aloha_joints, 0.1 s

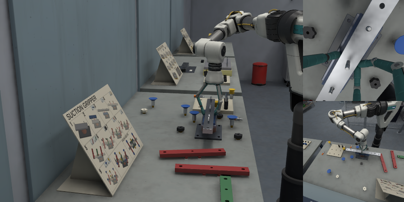R joints 79 96 -100 136 -106 75 68, 244 -340 95, 1 0 -100, -90 43 -1, 32, tips 0 -38 198, 6 13 194, -5 13 194. Torso joints 455. Base. Camera 907 1117 603, -24 -93 -27, -97 25 0
[1.381, 1.672, -1.748, 2.381, -1.847, 1.304, 1.189, 0.18, 0.000, -0.038, 0.198, 0.006, 0.013, 0.194, -0.005, 0.013, 0.194, 0.455, 0.000, 0.000, 0.000]

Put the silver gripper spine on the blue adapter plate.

[1.383, 1.676, -1.744, 2.383, -1.844, 1.307, 1.185, 0.21, 0.000, -0.044, 0.198, 0.015, 0.015, 0.196, -0.015, 0.015, 0.196, 0.455, 0.000, 0.000, 0.000]
